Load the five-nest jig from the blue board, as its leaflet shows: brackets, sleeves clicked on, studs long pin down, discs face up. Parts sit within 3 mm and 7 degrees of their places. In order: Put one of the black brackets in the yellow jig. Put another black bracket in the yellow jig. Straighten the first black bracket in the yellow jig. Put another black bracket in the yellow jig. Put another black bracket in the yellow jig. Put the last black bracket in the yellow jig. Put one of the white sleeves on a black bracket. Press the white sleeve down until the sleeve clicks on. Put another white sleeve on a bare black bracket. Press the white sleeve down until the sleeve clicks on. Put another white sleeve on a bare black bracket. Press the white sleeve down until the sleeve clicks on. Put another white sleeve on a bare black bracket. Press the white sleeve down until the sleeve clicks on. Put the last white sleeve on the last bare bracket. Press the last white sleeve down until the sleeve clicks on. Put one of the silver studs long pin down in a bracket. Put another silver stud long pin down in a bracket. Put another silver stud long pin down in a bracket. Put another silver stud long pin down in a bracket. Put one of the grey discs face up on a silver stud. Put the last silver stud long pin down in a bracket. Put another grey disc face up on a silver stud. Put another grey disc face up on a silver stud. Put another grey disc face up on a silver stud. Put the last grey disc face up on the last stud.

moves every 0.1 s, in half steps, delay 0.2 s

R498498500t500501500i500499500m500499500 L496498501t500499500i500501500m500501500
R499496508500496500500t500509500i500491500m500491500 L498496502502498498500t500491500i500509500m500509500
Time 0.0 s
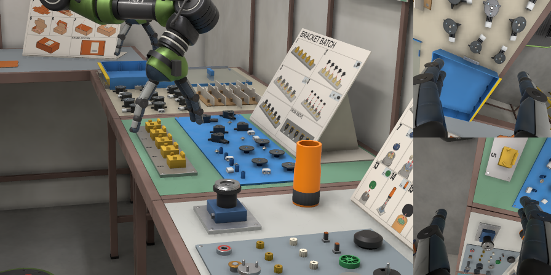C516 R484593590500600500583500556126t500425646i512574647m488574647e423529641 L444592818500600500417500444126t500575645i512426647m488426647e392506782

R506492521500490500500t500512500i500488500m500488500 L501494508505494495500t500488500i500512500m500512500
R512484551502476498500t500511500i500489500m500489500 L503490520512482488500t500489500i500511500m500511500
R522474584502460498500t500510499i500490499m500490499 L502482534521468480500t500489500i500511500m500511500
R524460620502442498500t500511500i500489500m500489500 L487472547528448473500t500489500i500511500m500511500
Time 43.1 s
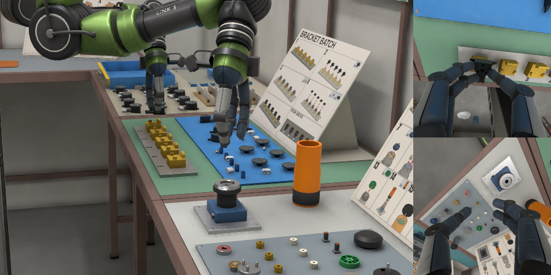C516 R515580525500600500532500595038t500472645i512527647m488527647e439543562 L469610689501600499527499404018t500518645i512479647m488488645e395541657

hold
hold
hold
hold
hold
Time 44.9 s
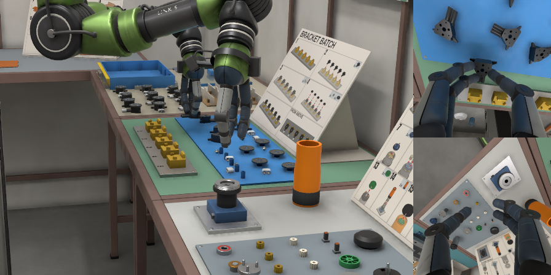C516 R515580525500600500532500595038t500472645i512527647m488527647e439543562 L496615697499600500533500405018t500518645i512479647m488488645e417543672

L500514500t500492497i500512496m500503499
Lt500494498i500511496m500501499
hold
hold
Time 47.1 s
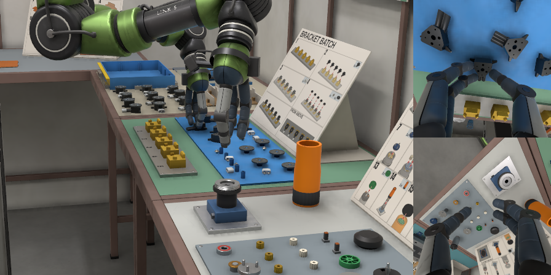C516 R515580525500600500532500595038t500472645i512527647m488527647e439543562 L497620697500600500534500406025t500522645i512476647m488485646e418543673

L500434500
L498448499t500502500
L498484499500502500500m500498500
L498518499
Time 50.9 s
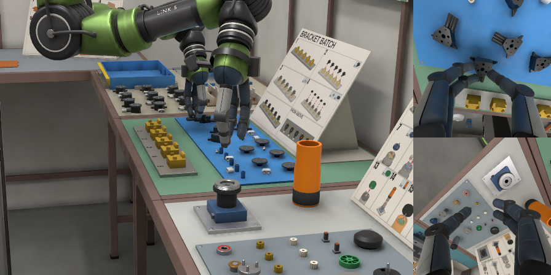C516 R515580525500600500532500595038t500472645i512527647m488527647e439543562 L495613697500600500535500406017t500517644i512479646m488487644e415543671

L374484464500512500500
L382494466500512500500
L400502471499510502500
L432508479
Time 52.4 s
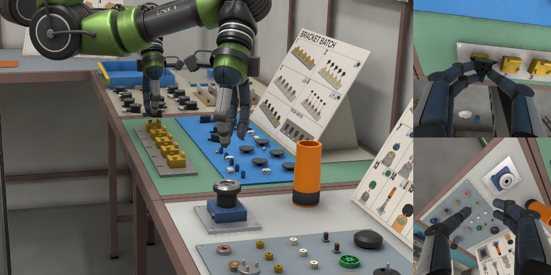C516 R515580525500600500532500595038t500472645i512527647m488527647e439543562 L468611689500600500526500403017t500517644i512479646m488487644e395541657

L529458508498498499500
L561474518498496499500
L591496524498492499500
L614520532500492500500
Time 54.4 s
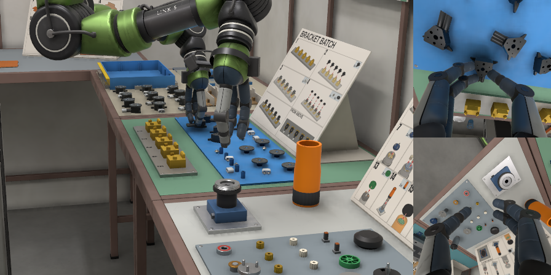C516 R515580525500600500532500595038t500472645i512527647m488527647e439543562 L497620697500600500534500406017t500518644i512480646m488488644e418543672

L498506499
hold
hold
hold
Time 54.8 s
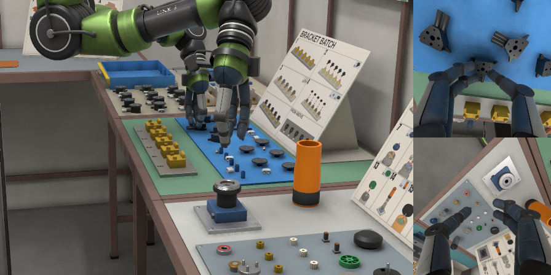C516 R515580525500600500532500595038t500472645i512527647m488527647e439543562 L497622697500600500534500406017t500518644i512480646m488488644e419543673

Li500512496
L497496501t500497499i500506499m500501500
Lt500501500i500499500m500499500
L499494502t500502500i500498500m500498500
L498492499t500503500i500497499m500496500
L498484499t500504500i500497499m500495500
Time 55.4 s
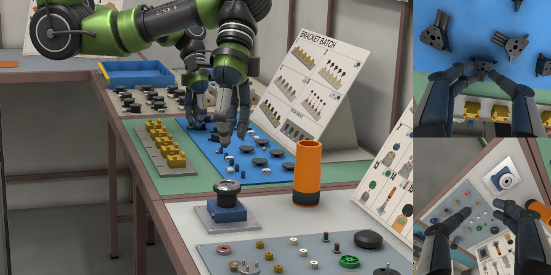C516 R515580525500600500532500595038t500472645i512527647m488527647e439543562 L497621697500600500534500406020t500519644i512478647m488487644e418543673

L498460499t500507500i500495500m500490501
L498438499t500506501i500496500m500490502
L498434499t500505501m500492502
L497448501m500495501
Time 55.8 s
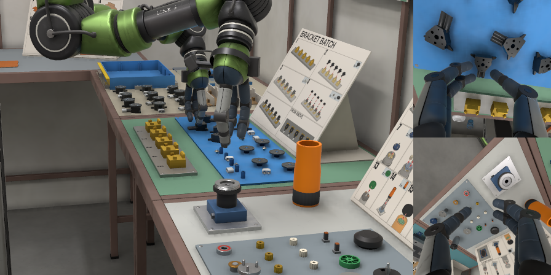C516 R515580525500600500532500595038t500472645i512527647m488527647e439543562 L497616697500600500534500406032t500525644i512473646m488478645e417543672

L497484501m500497501
L499516502
L500534500t500501500
L498536499m500499500
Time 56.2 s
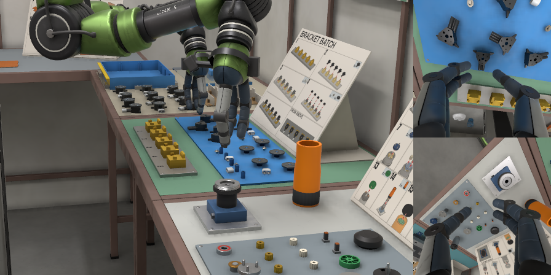C516 R515580525500600500532500595038t500472645i512527647m488527647e439543562 L497612697500600500534500406038t500528645i512472646m488473646e417543672

L498526499
hold
hold
hold
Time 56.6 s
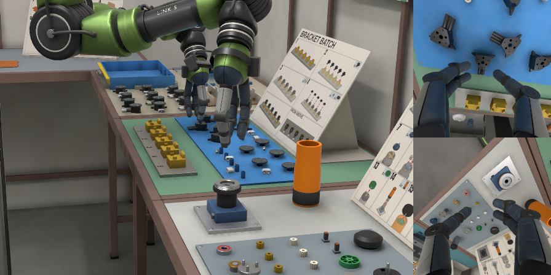C516 R515580525500600500532500595038t500472645i512527647m488527647e439543562 L497616697500600500534500406039t500529645i512472646m488473646e418543672

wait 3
L501500503500502500500
L504502505500504500500
L509506509500506500500
L511512510500506500500
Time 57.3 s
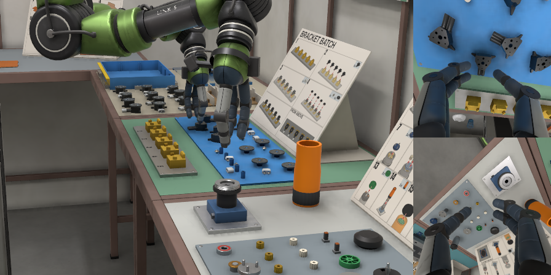C516 R515580525500600500532500595038t500472645i512527647m488527647e439543562 L498617697500600500533500406039t500529645i512472646m488473646e418543672

L510518507
L504522505
L502520501
L500514500
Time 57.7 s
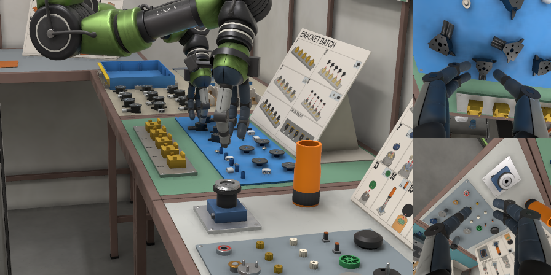C516 R515580525500600500532500595038t500472645i512527647m488527647e439543562 L499619698500600500531500405039t500529645i512472646m488473646e421542674

L498508499
hold
hold
hold
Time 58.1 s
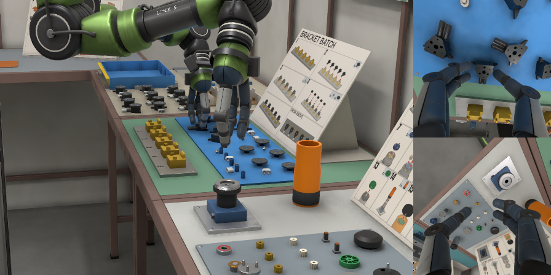C516 R515580525500600500532500595038t500472645i512527647m488527647e439543562 L499621698500600500530500405039t500529645i512472646m488473646e422542674

Lt500496500i500503500m500504500
Lt500489500i500511500m500511500
Lm500511500
Lt500498500i500502500m500502500
Lt500494497i500505498m500503498
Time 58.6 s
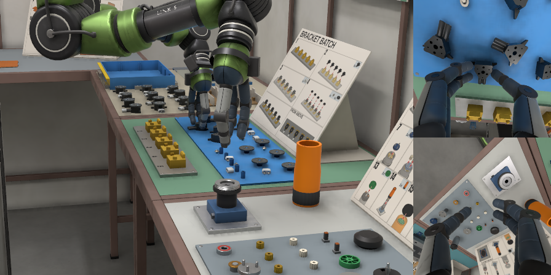C516 R515580525500600500532500595038t500472645i512527647m488527647e439543562 L499621698500600500530500405025t500521646i512478647m488480647e422542674

Lt500489495i500509497m500506497
L497498501
L497486501t500490497i500512497m500506499
L496472500i500513496
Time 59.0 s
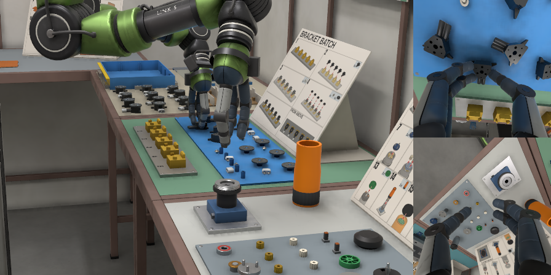C516 R515580525500600500532500595038t500472645i512527647m488527647e439543562 L499621698500600500530500405020t500519644i512477647m488485644e422542674

L487450495500502500500
L469434491t500493498i500512496m500502499
L441436483500504500500t500495499i500510497m500501500
L413448473t500494498i500511497
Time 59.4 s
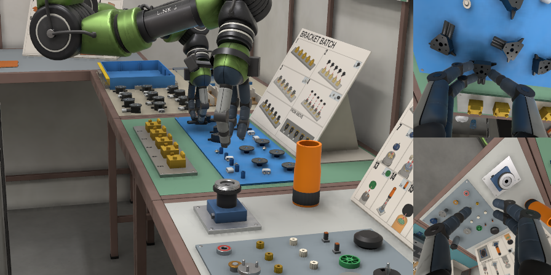C516 R515580525500600500532500595038t500472645i512527647m488527647e439543562 L498615698500600500530500405020t500519644i512478646m488486645e419543673

L385468466500504500500t500492498m500502499
L372484461500506500500t500491497i500512496m500504498
L379496465t500490497i500513496
L398502470
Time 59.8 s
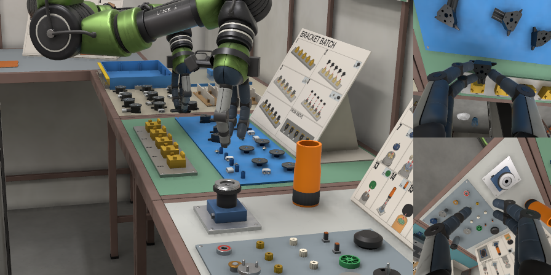C516 R515580525500600500532500595038t500472645i512527647m488527647e439543562 L482609693501600500528500404020t500519644i512478646m488486645e405543664

L431510478499504502500t500490497
L457514487t500494498i500510497m500501500
L479514493
L490508497500500500500
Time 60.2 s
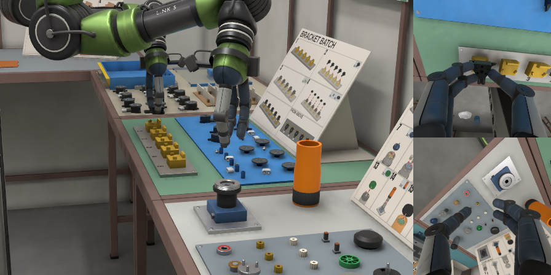C516 R515580525500600500532500595038t500472645i512527647m488527647e439543562 L469610689500600500526500403020t500519644i512478646m488486644e395541657

hold
hold
hold
hold
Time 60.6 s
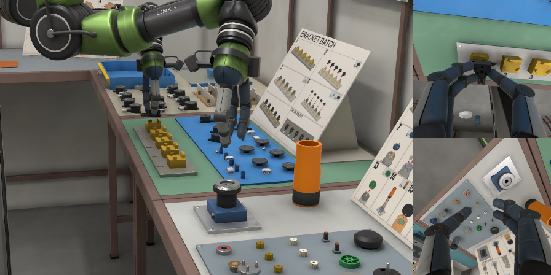C516 R515580525500600500532500595038t500472645i512527647m488527647e439543562 L468611689500600500526500403020t500519644i512478646m488486645e394541656

hold
L499488502
L502474501
L513460505
L529458508500498500500
L561472518500494500500
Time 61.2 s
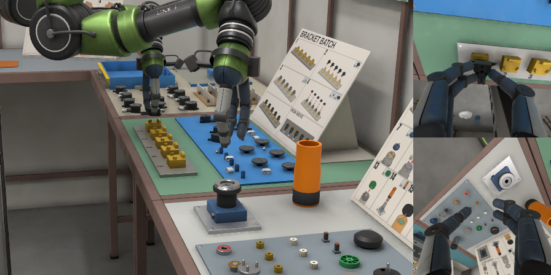C516 R515580525500600500532500595038t500472645i512527647m488527647e439543562 L469609689500600500526500403020t500519644i512478646m488486645e395541656

L591496524500492500500
L614520532500490500500
L622540534500490500500
L609558529500492500500t500493498i500511497m500503499
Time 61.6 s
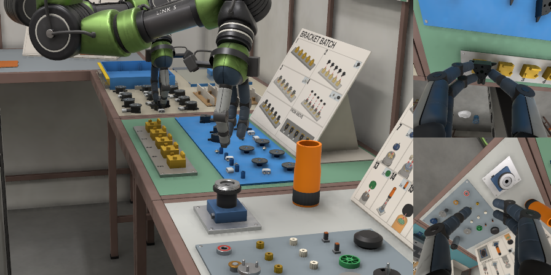C516 R515580525500600500532500595038t500472645i512527647m488527647e439543562 L478605692500600500528500404020t500519644i512478646m488486645e403542663

L583568522500494500500t500491498i500512497m500504499
L549562514t500490497i500514496m500505498
L523548507
L508528502
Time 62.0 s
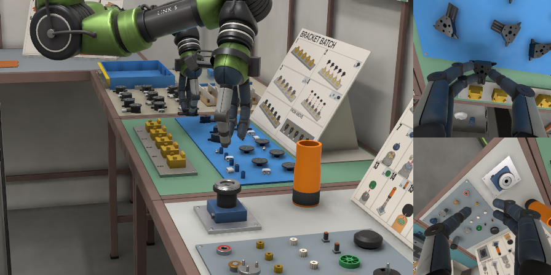C516 R515580525500600500532500595038t500472645i512527647m488527647e439543562 L495614696499600500533500405020t500519645i512478647m488486645e417543672

Lt500491497i500512496m500503499
Lt500493498i500511497m500501500
hold
hold
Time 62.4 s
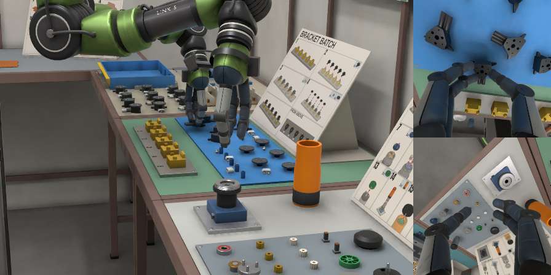C516 R515580525500600500532500595038t500472645i512527647m488527647e439543562 L497619697499600500533500406019t500519645i512478647m488487645e419543673

L498500499m500502499
L498504499499498497500
L498508499
L497512501
L497512501
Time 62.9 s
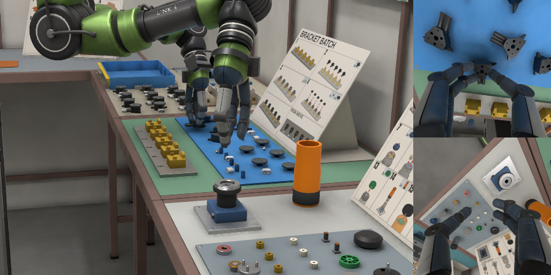C516 R515580525500600500532500595038t500472645i512527647m488527647e439543562 L497620697500600500533500406020t500519645i512478647m488486645e418543673

hold
hold
hold
Lt500496499i500507498
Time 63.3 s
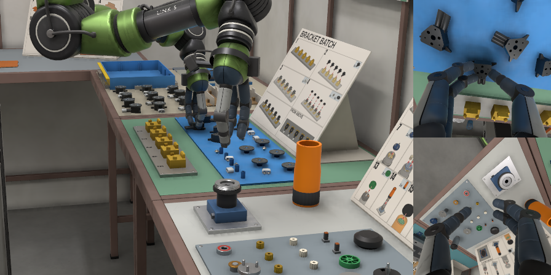C516 R515580525500600500532500595038t500472645i512527647m488527647e439543562 L497621697501600500534500406020t500519645i512478647m488486645e419543673

L500498500t500499500i500502500m500501500
Lt500501500i500499500m500499500
L500496500t500502500i500497500m500497500
L498492499t500503500i500496500m500496500
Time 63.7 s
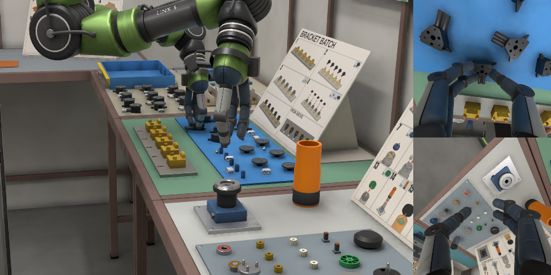C516 R515580525500600500532500595038t500472645i512527647m488527647e439543562 L497621697501600500534500406022t500521645i512477647m488486645e419543673

L498484499t500505500i500495500m500492501
L498460499t500506500m500490501
L498438499i500499500
L498434499t500503500m500494501
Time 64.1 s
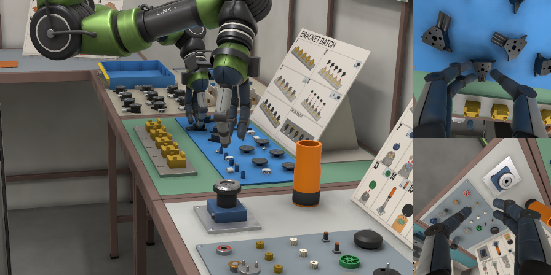C516 R515580525500600500532500595038t500472645i512527647m488527647e439543562 L497619697501600500534500406033t500526645i512473647m488479645e418543672

L496448498502502501500
L498484499
L498518499
L500536500
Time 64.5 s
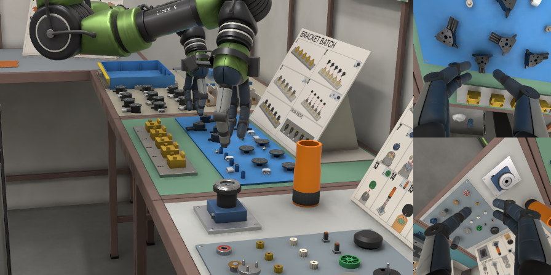C516 R515580525500600500532500595038t500472645i512527647m488527647e439543562 L497611697501600500533500406038t500528645i512473647m488473646e417543671

L497538501m500499500
hold
L497512501
L498504499
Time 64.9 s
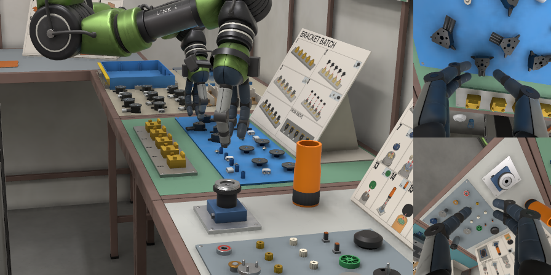C516 R515580525500600500532500595038t500472645i512527647m488527647e439543562 L497616697500600500533500406038t500528645i512473647m488473646e418543672

hold
L498500499
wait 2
L499500502500496500500
L500500504500494500500
L502506505500490500500
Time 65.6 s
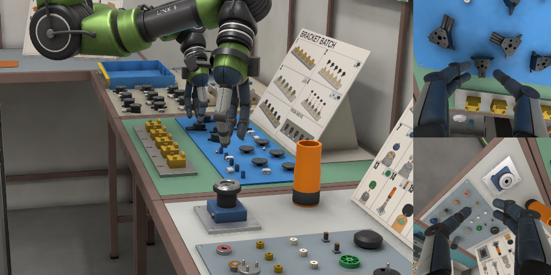C516 R515580525500600500532500595038t500472645i512527647m488527647e439543562 L497617697500600501533500406039t500528645i512473647m488473646e418543672

L502510505498488499500
L502518505
L500522504500494500500
L499520502
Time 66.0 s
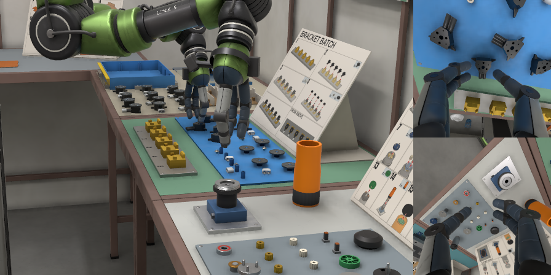C516 R515580525500600500532500595038t500472645i512527647m488527647e439543562 L498618698500600500538500407039t500528645i512473647m488473646e418543672

L500516500
hold
L498504499
hold
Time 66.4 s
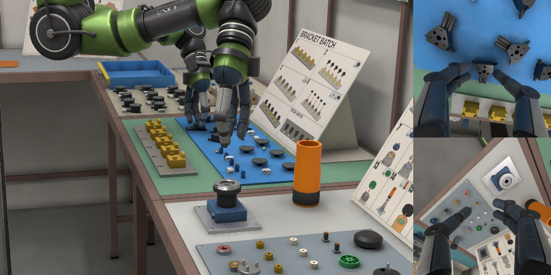C516 R515580525500600500532500595038t500472645i512527647m488527647e439543562 L498621698500600500540500408039t500528645i512473647m488473646e419543673

hold
Lt500492500i500509500m500508500
Lt500498500i500502500m500501500
Lt500494498i500505498m500504499
Lt500500499i500501499m500505500
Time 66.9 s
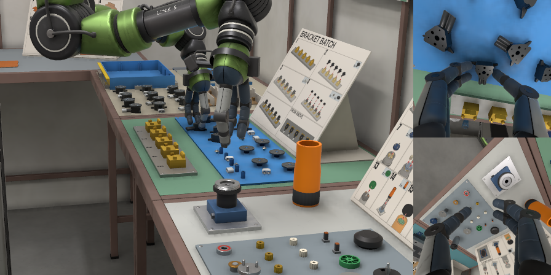C516 R515580525500600500532500595038t500472645i512527647m488527647e439543562 L498622698500600500540500408031t500525646i512476647m488476646e419543673

Lt500501500m500504500
Li500499501m500504501
Lt500502501m500504501
Lt500499500i500501500m500501500
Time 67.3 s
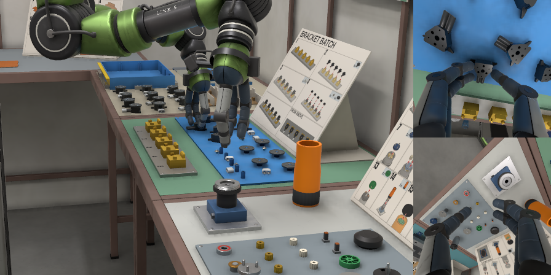C516 R515580525500600500532500595038t500472645i512527647m488527647e439543562 L498622698500600500540500408029t500525645i512477646m488480646e419543673

Lt500493498i500506498m500504498
Lt500496500i500505500m500502500
Lt500497500
Lt500499500i500502500m500501500
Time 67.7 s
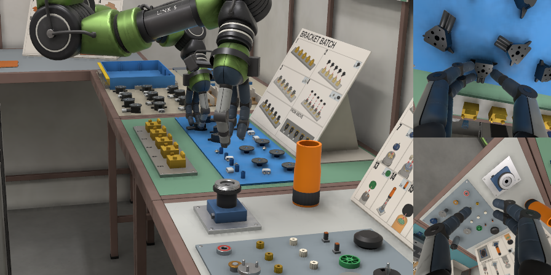C516 R515580525500600500532500595038t500472645i512527647m488527647e439543562 L498622698500600500540500408023t500522644i512479646m488484646e419543673

Lt500495498i500505498m500504498
Lt500491497i500508497m500507497
L498494499t500491497
L498482499t500490497i500510497m500506498
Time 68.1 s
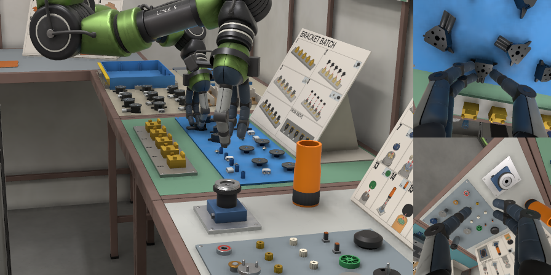C516 R515580525500600500532500595038t500472645i512527647m488527647e439543562 L498622698500600500540500408020t500521644i512479646m488487645e419543673

L492462498i500511497
L480440494498502499500
L458432490498506499500
L430440479500510500500i500512496
